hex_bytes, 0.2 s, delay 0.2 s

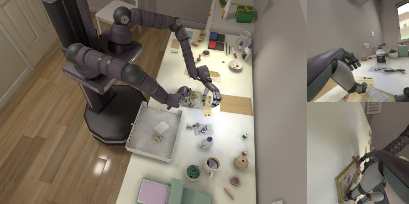R 254 1117 778, 71 69 14, -19 -1 98, 70, tips 15 -16 140, 15 102 141, 7 35 80, -9 32 70, -22 32 63. L 367 1083 699, -13 60 -79, -53 63 57, 53, tips 14 -7 139, 21 -75 141, 4 -75 141, -12 -75 136, -28 -77 121. Camera 1131, 0 83 55, 100 0 0

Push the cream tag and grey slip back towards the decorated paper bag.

8008008008008008006648008008008008008008008008008008008008008008007F07FC7F68008008008E4800800800800800800800800800800800800800800800
